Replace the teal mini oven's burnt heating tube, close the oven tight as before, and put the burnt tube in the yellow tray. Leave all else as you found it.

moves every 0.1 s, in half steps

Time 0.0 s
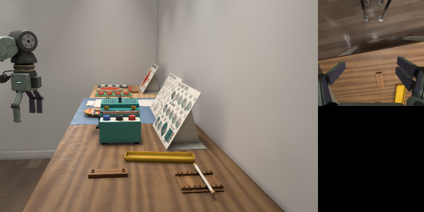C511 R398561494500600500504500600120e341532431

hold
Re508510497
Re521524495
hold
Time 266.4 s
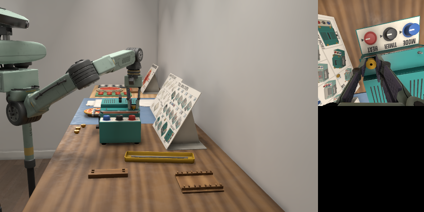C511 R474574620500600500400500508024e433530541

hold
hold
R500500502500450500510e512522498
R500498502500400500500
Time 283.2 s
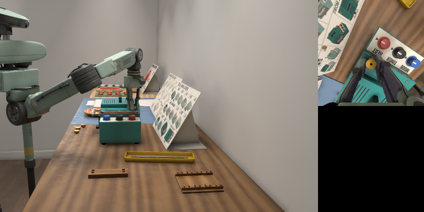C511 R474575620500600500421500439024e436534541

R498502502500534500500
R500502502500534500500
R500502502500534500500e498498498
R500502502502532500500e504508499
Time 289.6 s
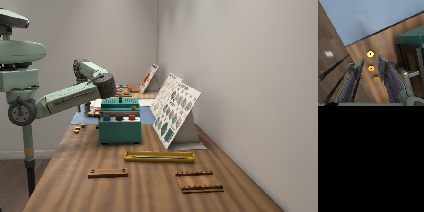C511 R399594668501600500597499478038e445548592

R500536500500486502500
R500512500500496500500
hold
hold
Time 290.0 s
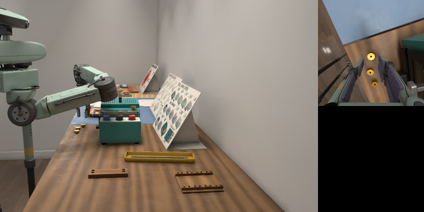C511 R399598668500600500599500484038e445551592

hold
R500522500
R500544500
R500558498
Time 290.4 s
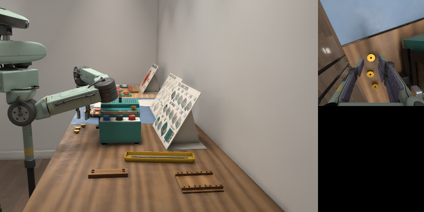C511 R399603668500600500599500483038e446553591

R500554498
R500544498
R500532500
R500518500
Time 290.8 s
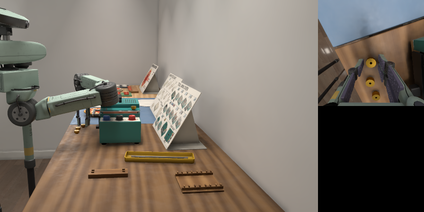C511 R399612668500600500599500483038e447557591

hold
hold
R500498500500500500483
hold
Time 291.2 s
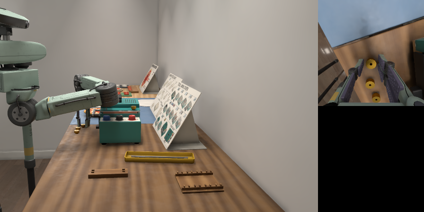C511 R399613668500600500599500483035e447557591

R500500500
hold
hold
hold
R500500500500500500495
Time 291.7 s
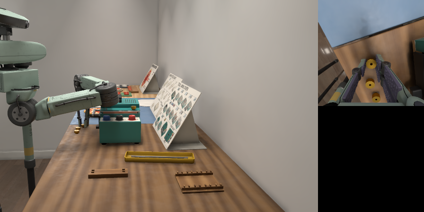C511 R399613668500600500599500483025e447557591

hold
hold
hold
hold
R500480500500490500500
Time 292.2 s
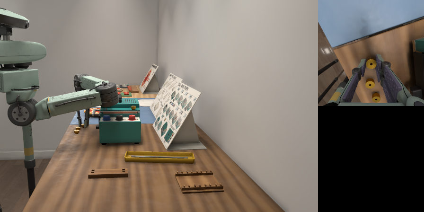C511 R399613668500600500599500483024e447557591

R500456500500474500500
R504434501500442500500e498490502
R506424501500412500500e494476501
R511422502500396500500e492466499
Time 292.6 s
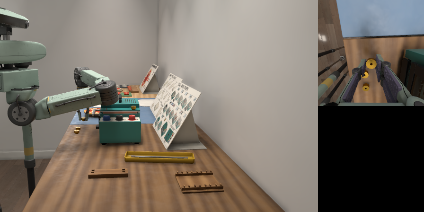C511 R399601668500600500598500520024e446554591

R513424504500390500500e489454496
R519430505498390500500e489462498
R523436506500392498500e492476501
R528440508500390500500e492476499
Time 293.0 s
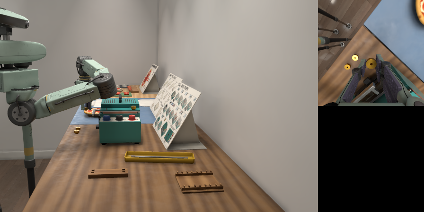C511 R403586669500600500556500583024e444547591

R532442507500392500500e492476501
R538446508500390498500e491474497
R542450511500390498500e492482501
R549458512500392498500e492482501
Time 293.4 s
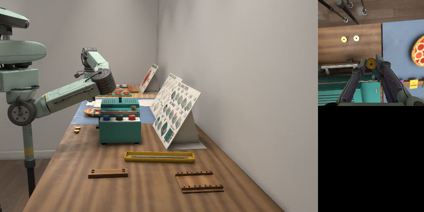C511 R410575670500600500484500599024e443542591

R555462515500390500500e497496507
R563470516500390500500e497494505
R568478517500392498500e497498507
R572490517502396498500e496488499
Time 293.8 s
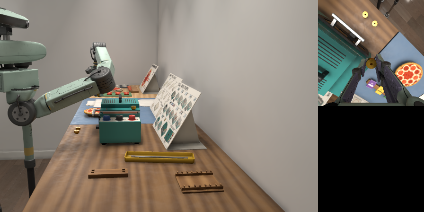C511 R423568674499600500419500559024e442541592

R565502516502408498500e498496500
R546516511502436498500e504508499
R525524506500462498500
R506520501500486500500
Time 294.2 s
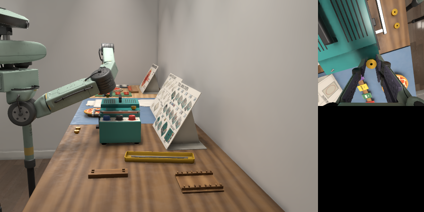C511 R433571676500600500401500515024e442542592

R500508500500496500500
R500500500
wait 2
R500502500
R500504502
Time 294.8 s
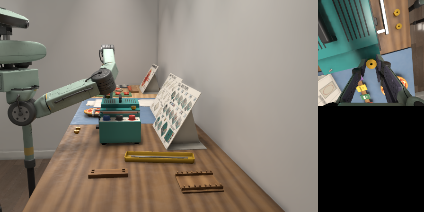C511 R433572676500600500401500513024e443543592

R500506502
R500508500
R500508500
R500508500
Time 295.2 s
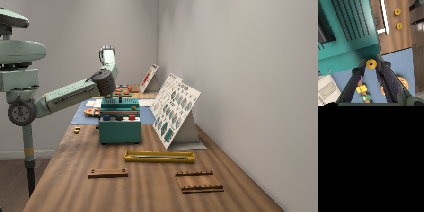C511 R433573676500600500401500513024e443544592

hold
hold
R500504502500548500500
R500504500500598500500
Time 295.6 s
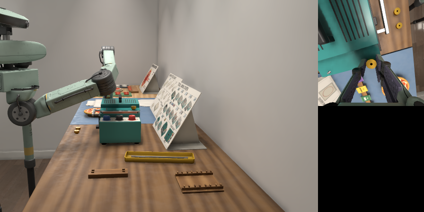C511 R433574676500600500403500523024e443543592

R500504500500624500500
R500504500500624500500
R500506502500628500500
R500506502500624500500
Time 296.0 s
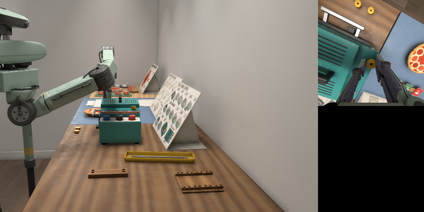C511 R433574676500600500455500589024e441537589

R500506502500626500500
R500506502500626500500e493486495
R500506502500628500500e496492499
R500506502500624500500e502506502
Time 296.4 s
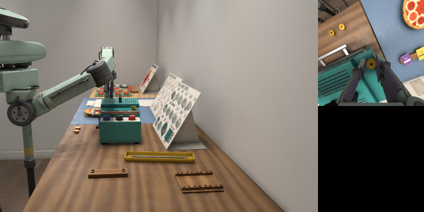C511 R433574676500600500540500592024e439533588

R500506502500626500500e500500500
R500506502500626500500e502506502
R500506502500626500500e500500500
R500506502500624500500e504506501
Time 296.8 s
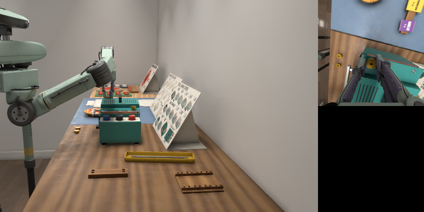C511 R433574676500600500596500528024e439534588

R500506502500626500500e500500500
R500506502500626500500e502506502
R500506502500628500500
R500506502500626500500e502502500
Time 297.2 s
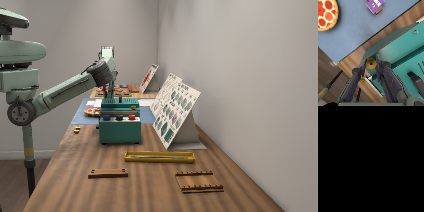C511 R433574676500600500583500444024e439533588

R500506502500626500500e500500498
R502506502500626502500e504510501
R500506502500628500500e500500498
R500506502500628500500e504508499
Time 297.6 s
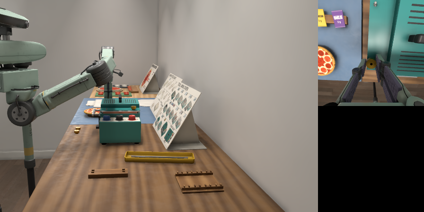C511 R433574676500600500509500400024e439533589

R500506500502624500500e499496496
R500506500500626500500e504506499
R500506500500626500500e500500498
R500506500500618500500
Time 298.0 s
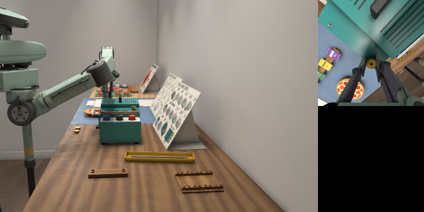C511 R433574676500600500429500430024e439533588

R500506500500576500500
hold
hold
hold
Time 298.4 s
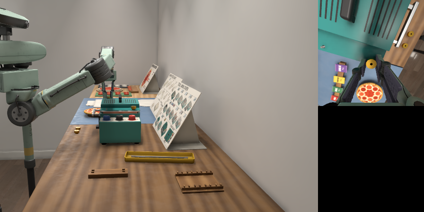C511 R433574676500600500410500457024e438531588

R500504502500452500510
R500504502500402500509
R500500500500374500500e520540511
R498498500500372500500
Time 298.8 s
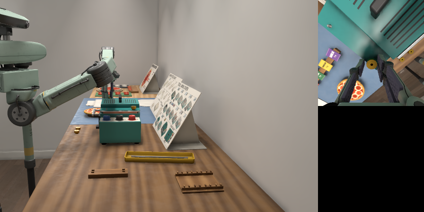C511 R433574676500600500445500417034e440535589

R498500500500372500500
R500502500500374500500
R500500500500372500500
R500500500500374500500e503512506
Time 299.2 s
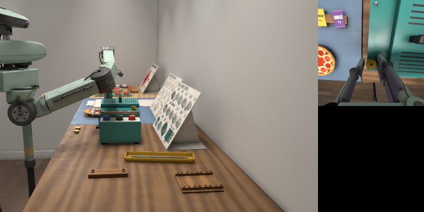C511 R433574676500600500532500405034e443542591

R498500500500374500500
R500500500500372498500e500504502
R500500500500374498500e500498498
R500500500500374500500
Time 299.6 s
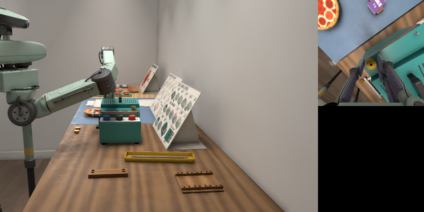C511 R433574676500600500594500466034e443543592

R500500498500374500500e497490496
R500502500500372500500
R500500498500372500500e500496498
R498500500500372500500e500500500
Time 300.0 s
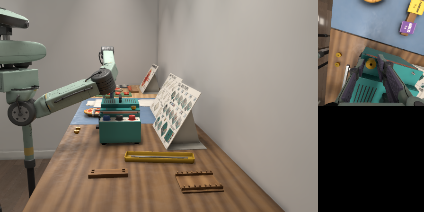C511 R433574676500600500586500552034e443543591

R502500500500374498500
R500500500500374500500e500500498
R500500500500372500500
R502500500500370500500e498492498
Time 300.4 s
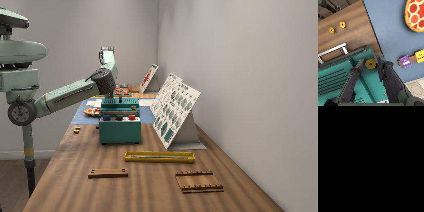C511 R433574676500600500513500599034e443543591

R500502500500374500500e498494498
R502500500500374498495
R500500500500372500500e500500500
R500500500500390500487
